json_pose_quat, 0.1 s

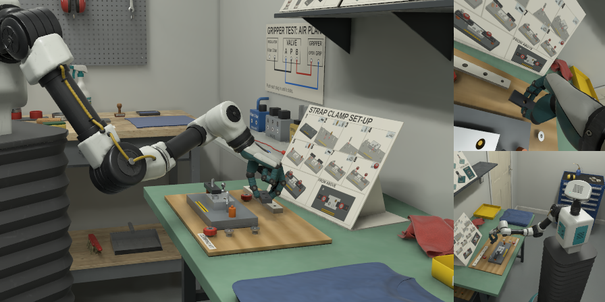R 483 -459 83, 0 0 -100, 69 -72 1, 21, tips 15 27 124, 24 63 126, 6 63 125, -10 41 57, -22 42 52. Base. Camera -741 -1287 481, 77 60 -19, 61 -79 0
{"arm": {"position": [0.483, -0.459, 0.083], "rotation": [0.003, 0.928, 0.372, 0.000], "gripper": 0.021, "thumb": [0.015, 0.027, 0.124], "index": [0.024, 0.063, 0.126], "middle": [0.006, 0.063, 0.125], "ring": [-0.010, 0.041, 0.057], "little": [-0.022, 0.042, 0.052]}, "base": [0.000, 0.000, 0.000]}

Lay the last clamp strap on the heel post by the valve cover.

{"arm": {"position": [0.444, -0.428, 0.113], "rotation": [-0.002, 0.907, 0.420, -0.001], "gripper": 0.006, "thumb": [0.016, 0.043, 0.119], "index": [0.023, 0.054, 0.123], "middle": [0.005, 0.055, 0.122], "ring": [-0.011, 0.042, 0.056], "little": [-0.022, 0.042, 0.051]}}
